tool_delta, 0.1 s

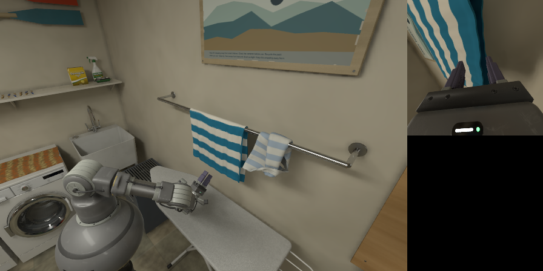R 0 729 876, 60 -57 56, 42 82 39, 49. Camera 1831, -2 46 89, 100 3 0

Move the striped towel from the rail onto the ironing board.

R500501529500500501500
